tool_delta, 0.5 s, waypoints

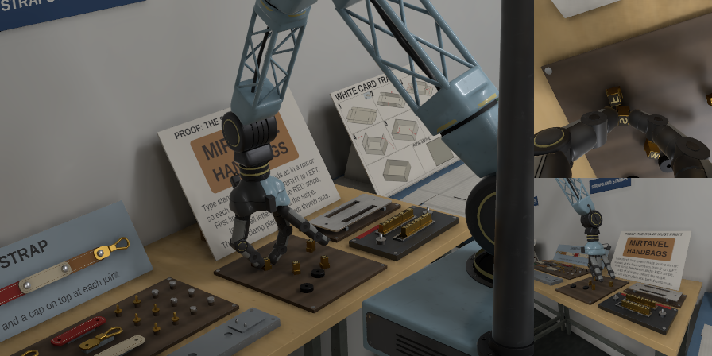R -54 780 1634, 5 100 3, 89 -5 46, 9, tips 0 -17 176, 30 124 157, 0 16 178, -30 121 160. Base. Camera 809, -2 35 94, 100 6 0

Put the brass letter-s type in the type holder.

R500502484500500500491t500510496i500486511m500481492r500487510 B500500500
